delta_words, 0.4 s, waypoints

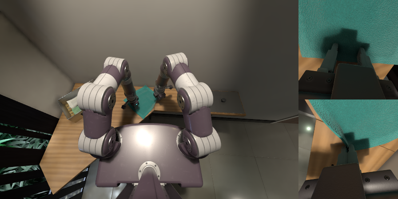R 78 823 427, 0 100 1, -51 -1 86, 4. L -125 846 373, 1 100 1, 65 0 -76, 48. Base. Head 0 63. Camera 1662, 0 89 45, 100 0 0

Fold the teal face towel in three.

R left 37 ccw 4 close 3 L left 39 down 2 near 3 tipaway 0 B500500500
